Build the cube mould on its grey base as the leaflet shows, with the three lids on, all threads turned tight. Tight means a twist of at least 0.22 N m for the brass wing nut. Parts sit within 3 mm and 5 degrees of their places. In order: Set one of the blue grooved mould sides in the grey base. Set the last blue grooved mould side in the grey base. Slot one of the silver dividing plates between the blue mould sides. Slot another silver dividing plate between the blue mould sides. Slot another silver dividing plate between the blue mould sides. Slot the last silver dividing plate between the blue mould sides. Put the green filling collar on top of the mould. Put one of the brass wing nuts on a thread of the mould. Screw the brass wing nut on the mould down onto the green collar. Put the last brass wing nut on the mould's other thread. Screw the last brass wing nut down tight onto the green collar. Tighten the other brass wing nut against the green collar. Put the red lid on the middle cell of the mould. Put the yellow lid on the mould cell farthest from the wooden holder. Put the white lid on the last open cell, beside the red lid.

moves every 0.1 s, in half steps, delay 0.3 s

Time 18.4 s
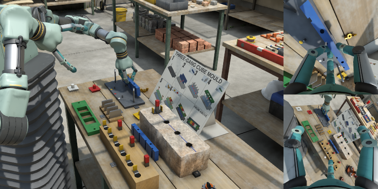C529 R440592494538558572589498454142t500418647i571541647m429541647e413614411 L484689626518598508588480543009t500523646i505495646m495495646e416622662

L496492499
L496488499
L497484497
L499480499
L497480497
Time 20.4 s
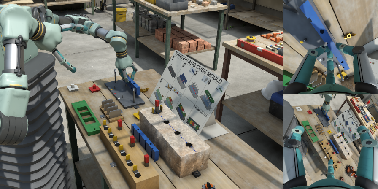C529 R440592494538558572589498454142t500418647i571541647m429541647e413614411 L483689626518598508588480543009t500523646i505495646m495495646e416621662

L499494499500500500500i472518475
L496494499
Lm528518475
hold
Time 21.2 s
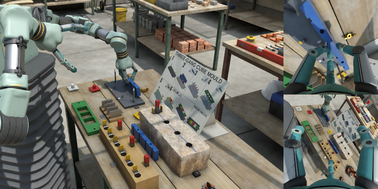C529 R440592494538558572589498454142t500418647i571541647m429541647e413614411 L484689626518598508588480542009t500523646i505495646m495495646e416622662

L497488497
L497484497
L497480500
L497480500
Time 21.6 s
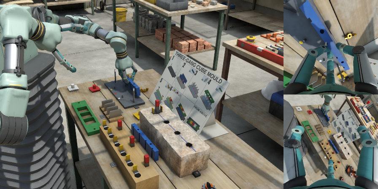C529 R440592494538558572589498454142t500418647i571541647m429541647e413614411 L483689626518598508588480542009t500523646i505495646m495495646e416622662

L497480500
L499484499500500500500
hold
hold
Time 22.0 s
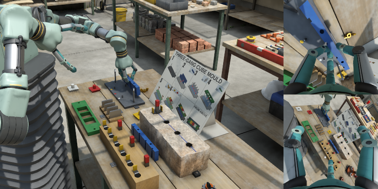C529 R440592494538558572589498454142t500418647i571541647m429541647e413614411 L483688626518598508589480542009t500523646i505495646m495495646e416621663

L496496499
hold
hold
hold
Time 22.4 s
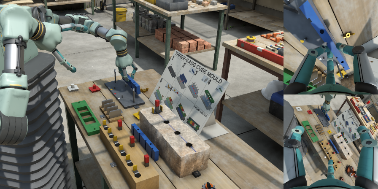C529 R440592494538558572589498454142t500418647i571541647m429541647e413614411 L484686626518598508589481542009t500523646i505495646m495495646e416620663

hold
L496496499
L496500499500500497500
L494506500
L496508499
L496508499
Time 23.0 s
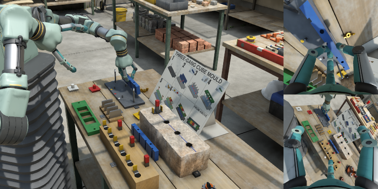C529 R440592494538558572589498454142t500418647i571541647m429541647e413614411 L483687626518598508589481542009t500523646i505495646m495495646e416620663

L496508499
L496508499
L496510499
L496514499
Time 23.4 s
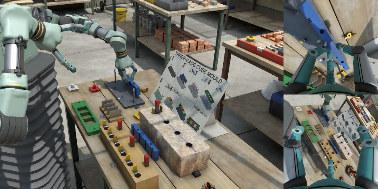C529 R440592494538558572589498454142t500418647i571541647m429541647e413614411 L483689626519598508588480542009t500523646i505495646m495495646e416621663

L497494500
L497494500
hold
hold
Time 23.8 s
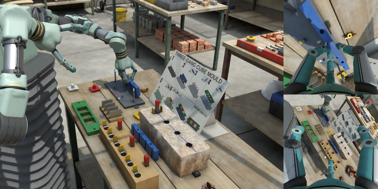C529 R440592494539558572589498454142t500418647i571541647m429541647e413614411 L483689626519598508588479542009t500523646i505495646m495495646e415622663

hold
hold
hold
L496498499
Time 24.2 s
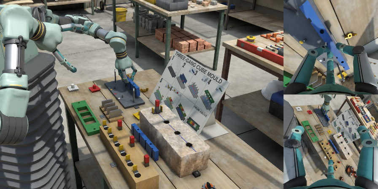C529 R440592494538558572589498454142t500418647i571541647m429541647e413614411 L483689626518598508588480542009t500523646i505495646m495495646e415621663

hold
L496500499
hold
hold
L499496499
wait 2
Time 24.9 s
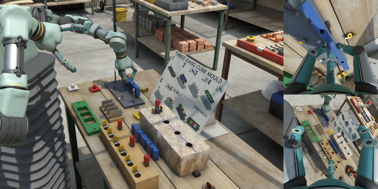C529 R440592494539558572589498454142t500418647i571541647m429541647e413614411 L483689626519598508588480542009t500523646i505495646m495495646e415621663

L496494499
L494494497
L493494498
L494492500
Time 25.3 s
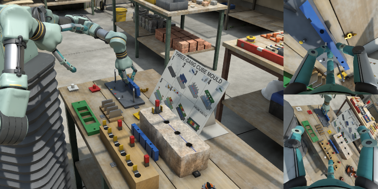C529 R440592494538558572589498454142t500418647i571541647m429541647e413614411 L483689626519598508588480542009t500523646i505495646m495495646e416621663

L497494503
L499496501
L499498501
L497500500
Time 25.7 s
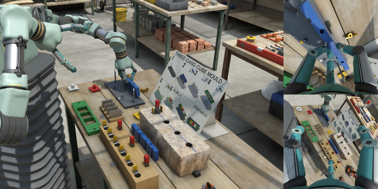C529 R440592494538558572589498454142t500418647i571541647m429541647e413614411 L483689626518598508588480542009t500523646i505495646m495495646e415621663

L499502499
hold
L496500499
L497496500
L497498500
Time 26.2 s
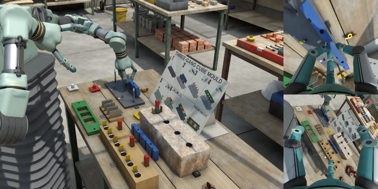C529 R440592494539558572589498454142t500418647i571541647m429541647e413614411 L483689626519598508588479542009t500523646i505495646m495495646e415621663

L499496499
L499494496
L499496496
L499494496
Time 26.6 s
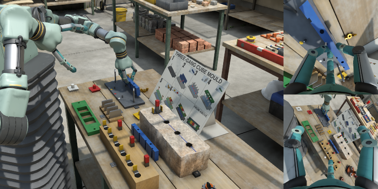C529 R440592494538558572589498454142t500418647i571541647m429541647e413614411 L483689627519598508588480542009t500523646i505495646m495495646e415621663

L497492494
L497494494
L499498496
hold
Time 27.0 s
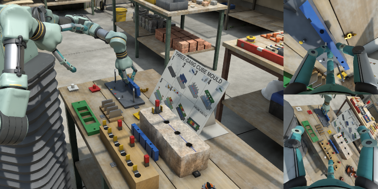C529 R440592494538558572589498454142t500418647i571541647m429541647e413614411 L483689626519598508588480542009t500523646i505495646m495495646e416621663

L497500500
L497502500
L496502501
L493498498
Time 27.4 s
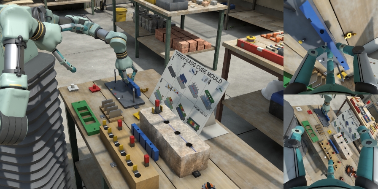C529 R440592494538558572589498454142t500418647i571541647m429541647e413614411 L484689626519598508588480542009t500523646i505495646m495495646e416622662

hold
L492496497
L490494498
L492494500
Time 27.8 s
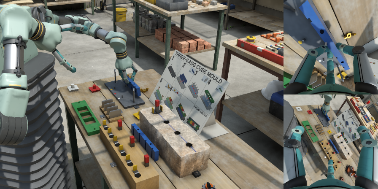C529 R440592494539558572589498454142t500418647i571541647m429541647e413614411 L484689626519598508588479542009t500523646i505495646m495495646e416622662

hold
L497492503
hold
L499496501
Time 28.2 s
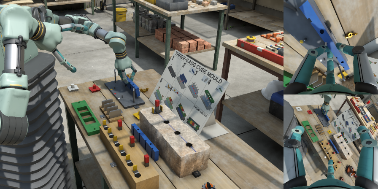C529 R440592494538558572589498454142t500418647i571541647m429541647e413614411 L483689626519598508588480542009t500523646i505495646m495495646e415621663

hold
L499500499
L497502497
hold
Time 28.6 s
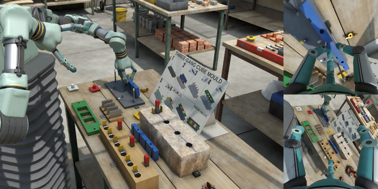C529 R440592494538558572589498454142t500418647i571541647m429541647e413614411 L483689626519598508588480542009t500523646i505495646m495495646e415621663

hold
L496498499
L496496501
L494496503
L496494504
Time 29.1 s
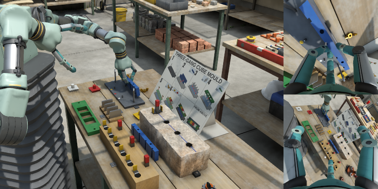C529 R440592494539558572589498454142t500418647i571541647m429541647e413614411 L483689626519598508588479542009t500523646i505495646m495495646e415621663

L499494504
hold
L500492503
L500494500
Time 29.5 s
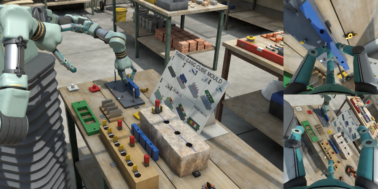C529 R440592494538558572589498454142t500418647i571541647m429541647e413614411 L483689626519598508588480542009t500523646i505495646m495495646e415621663

L500496497
L499498496
L497500497
L496500496
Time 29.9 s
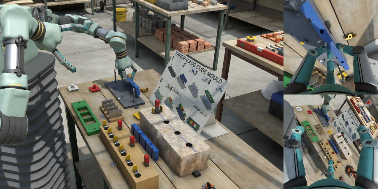C529 R440592494538558572589498454142t500418647i571541647m429541647e413614411 L483689627518598508588480542009t500523646i505495646m495495646e415621663

hold
L496500499
L497496500
L500496500
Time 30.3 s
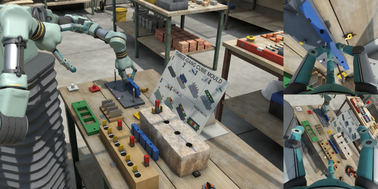C529 R440592494539558572589498454142t500418647i571541647m429541647e413614411 L483689627519598508588480542009t500523646i505495646m495495646e415621663

hold
L501494499
hold
L499494496
L497492494
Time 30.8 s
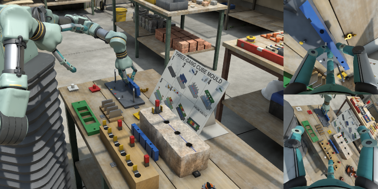C529 R440592494538558572589498454142t500418647i571541647m429541647e413614411 L483689627519598508588480542009t500523646i505495646m495495646e415621663

L499494496
L499498496
L499500499
hold
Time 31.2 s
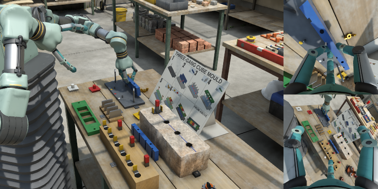C529 R440592494538558572589498454142t500418647i571541647m429541647e413614411 L484689626519598508588480542009t500523646i505495646m495495646e416621663

L496502499
L494502500
L496498499
L494498497
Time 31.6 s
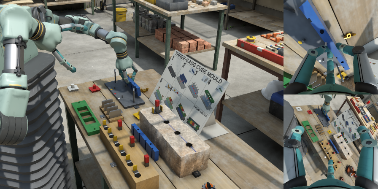C529 R440592494539558572589498454142t500418647i571541647m429541647e413614411 L484689626519598508588480542009t500523646i505495646m495495646e416622662

L494496497
L493494496
L494494494
hold
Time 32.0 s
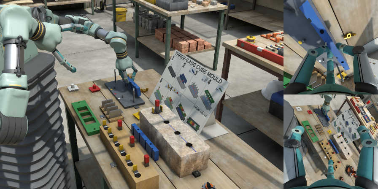C529 R440592494538558572589498454142t500418647i571541647m429541647e413614411 L484689626519598508588480542009t500523646i505495646m495495646e416622662

L494492497
L496494499
L499496499
L501498499
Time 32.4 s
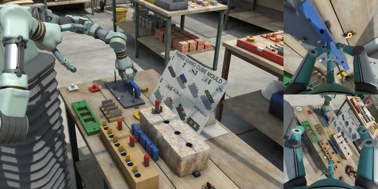C529 R440592494538558572589498454142t500418647i571541647m429541647e413614411 L483689625519598508588480542009t500523646i505495646m495495646e416622662

L500500497
L499502499
L496502499
L493500498
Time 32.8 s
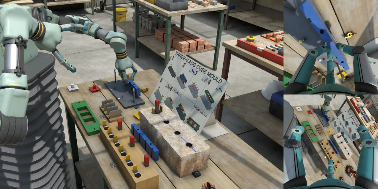C529 R440592494538558572589498454142t500418647i571541647m429541647e413614411 L484689625519598508588480542009t500523646i505495646m495495646e416622662

L490496498
L490498498
L490496501
L490494501
L493494501
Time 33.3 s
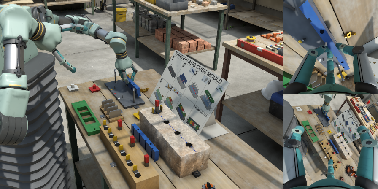C529 R440592494539558572589498454142t500418647i571541647m429541647e413614411 L483689625519598508588479542009t500523646i505495646m495495646e416622662

L494492503
L499490501
L500492500
L500498497
